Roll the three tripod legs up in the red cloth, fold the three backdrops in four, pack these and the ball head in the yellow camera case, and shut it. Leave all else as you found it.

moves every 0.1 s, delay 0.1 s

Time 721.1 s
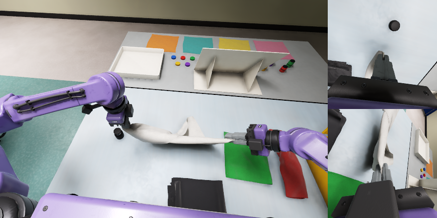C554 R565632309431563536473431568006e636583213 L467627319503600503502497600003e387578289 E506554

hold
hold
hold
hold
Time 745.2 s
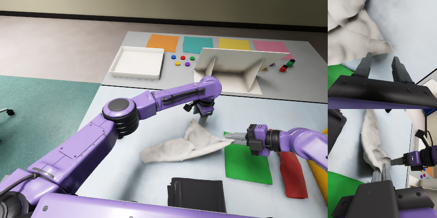C554 R565632309431563536473431568006e636583213 L547655346500600500471500596051e473590306 E506554

hold
hold
hold
hold
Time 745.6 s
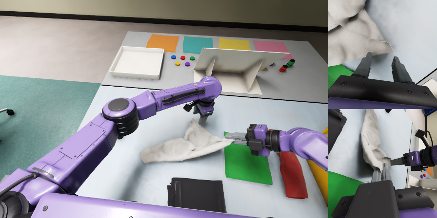C554 R565632309431563536473432568006e636583213 L547655346500600500471500596051e473590306 E506554

hold
hold
hold
hold
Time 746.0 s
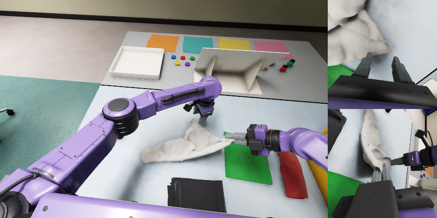C554 R565632309431563536473431568006e636583213 L547655346500600500471500596051e473590306 E506554

L501501500500498500500
L501503501500496500500e504504497
L503507501500493500500e507505495
L504510501500490500500e510506494
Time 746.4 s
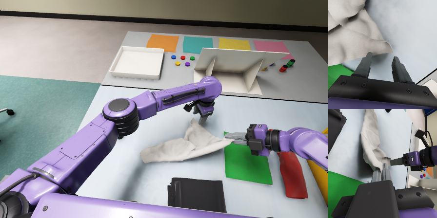C554 R565632309431563536473431568006e636583213 L547656346500600500469500595051e474591306 E506554

L505513501500486500500
L505516501500483500500
L504517502500482500500
L503518501500482500500
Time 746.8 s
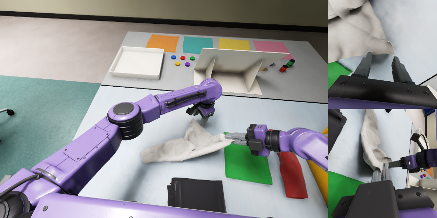C554 R565632309431563536473432568006e636583213 L549660346500600500456500590051e477593304 E506554

L502518501500487500500
L501518500
L500517500
L500515500
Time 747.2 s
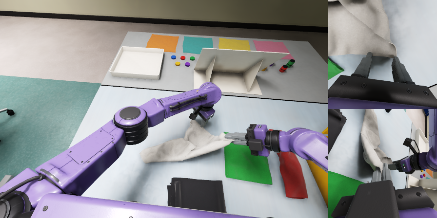C554 R565632309431563536473431567006e636583213 L549665346500600500443500582051e481594301 E506554

L500510500
L500506500
hold
hold
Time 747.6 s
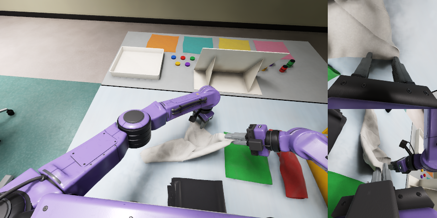C554 R565632309431563536473432568006e636583213 L549670346500600500442500582051e483595299 E506554

hold
hold
hold
L500500500
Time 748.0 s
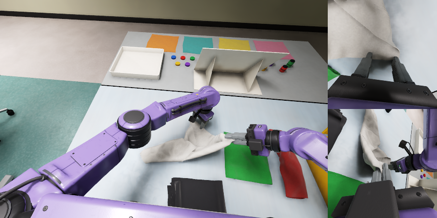C554 R565632309431563536473431567006e636583213 L549670346500600500442500582051e483595299 E506554

hold
L500501500
hold
L500502500e501496501
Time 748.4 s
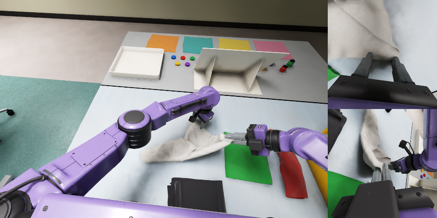C554 R565632309431563536473431568006e636583213 L549670346500600500442500582051e483595299 E506554

L500501500
hold
hold
hold
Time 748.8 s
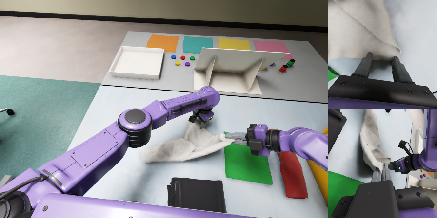C554 R565632309431563536473431568006e636583213 L549670347500600500442500582051e483594299 E506554

hold
hold
hold
hold
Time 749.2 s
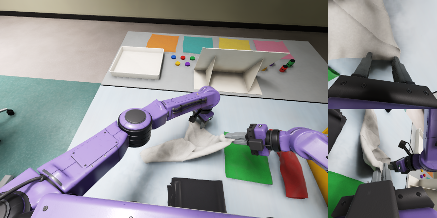C554 R565632309431563536473432568006e636583213 L550670346500600500442500582051e483594299 E506554

hold
hold
hold
hold
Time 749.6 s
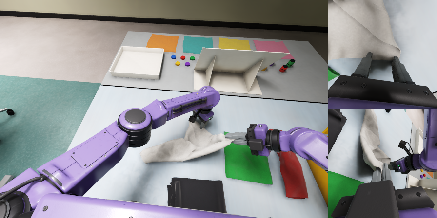C554 R565632309431563536472432568006e636583213 L549670346500600500442500582051e483594299 E506554

hold
hold
hold
hold
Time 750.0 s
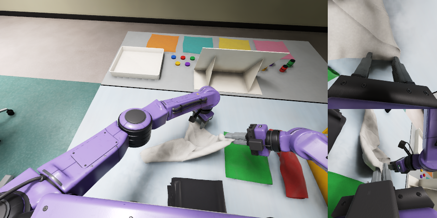C554 R565632309431562537474431567006e636583213 L549670346500600500442500582051e483594299 E506554

hold
hold
hold
L500500500501499499500
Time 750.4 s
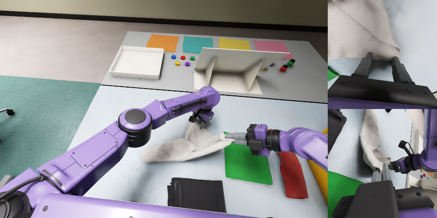C554 R565632309431563536473431568006e636583213 L549670346500600500442500582051e483594299 E506554

L500500500501499498500
L500499500502499497500
L500499500503500496500
L499499500504500495500
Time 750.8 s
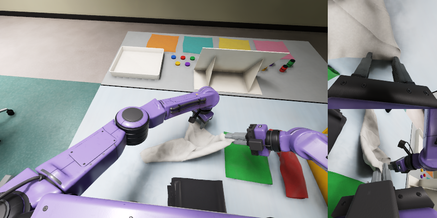C554 R565632309431563536473431568006e636583213 L550670346502600501441500581051e481594301 E506554

L499499500504500494500
L499499499503500495500
L500499499502500496500
L500500499
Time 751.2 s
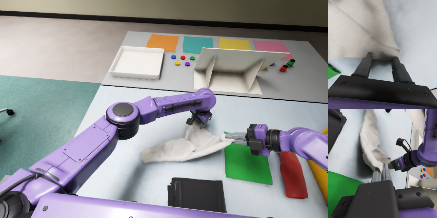C554 R565632309431563536473432568006e636583213 L549670346508600506441500581051e474594305 E506554

hold
hold
hold
hold
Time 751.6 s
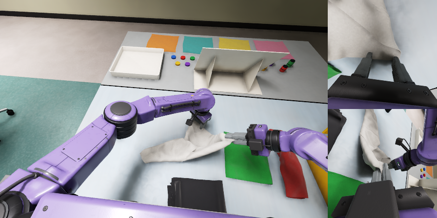C554 R565632309431563536473431568006e636583213 L549670346509599506441500581051e472594306 E506554

hold
L500501500
L500503500
L500504500
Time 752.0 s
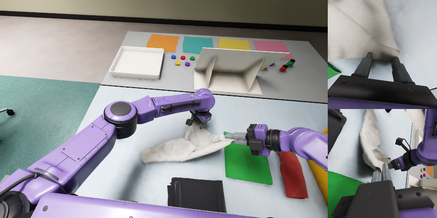C554 R565632309431563536473431568006e636583213 L549670346509599506441500581051e472594306 E506554

L500504500500500500497
L500504500500500500509
L500504500500500500504
hold
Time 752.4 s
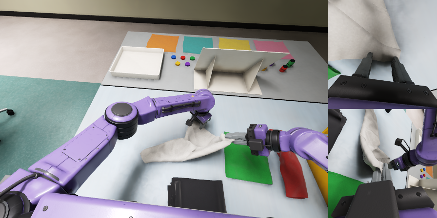C554 R565632309431563536473431568006e636583213 L550671347509599506441500581050e473594306 E506554

L500503500500500500497
hold
L500503500500500500497
hold
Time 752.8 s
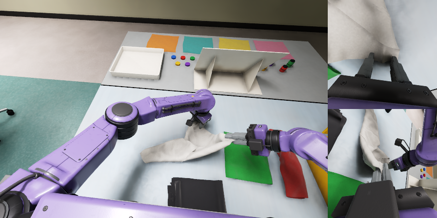C554 R565632309431563536473431568006e636583213 L550671346509599507442500581039e473594306 E506554

hold
hold
hold
hold
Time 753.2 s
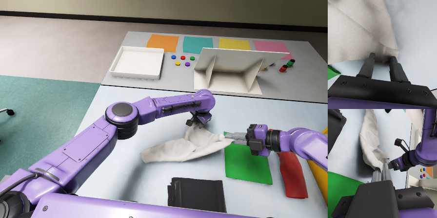C554 R565632309431563536473431567006e636583213 L550671346509599507442500581039e473594306 E506554

hold
hold
hold
hold
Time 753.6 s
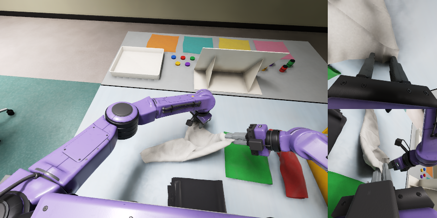C554 R565632309431563536473431568006e636583213 L550671347509599507442500581039e473594306 E506554

hold
hold
hold
hold
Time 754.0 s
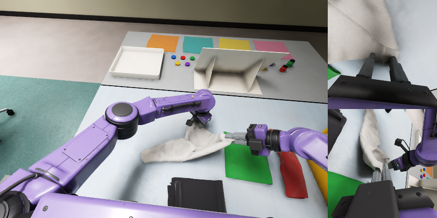C554 R565632309431563536473431567006e636583213 L550671347509599507442500581039e473594306 E506554

L500504501
hold
L500503501
hold
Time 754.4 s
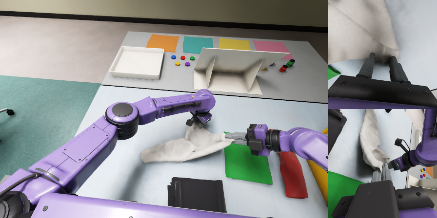C554 R565632309431563536473431568006e636583213 L550671347509599507442500581039e473594306 E506554

hold
hold
hold
hold
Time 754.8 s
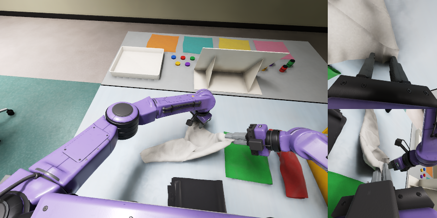C554 R565632309431563536473431568006e636583213 L550671347509599506442500581039e473594306 E506554

hold
hold
hold
hold
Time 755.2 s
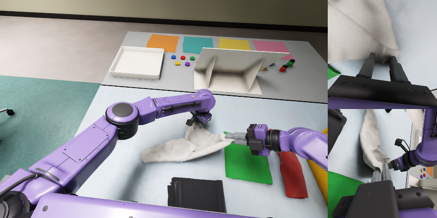C554 R565632309431563536473431567006e636583213 L550671347509599506442500581039e473594306 E506554

hold
hold
hold
hold
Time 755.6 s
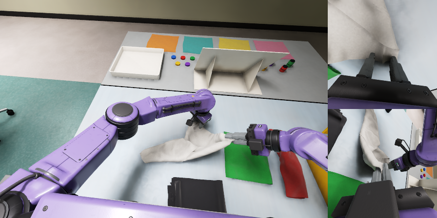C554 R565632309431563536473431567006e636583213 L550671347509599506442500581039e473594306 E506554

hold
hold
hold
hold
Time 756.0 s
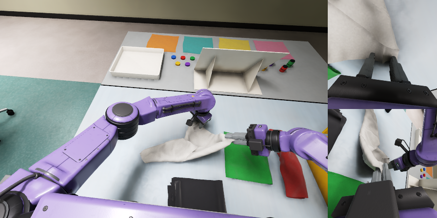C554 R565632309431563536473431567006e636583213 L550671347509599506442500581039e473594306 E506554

hold
hold
hold
hold
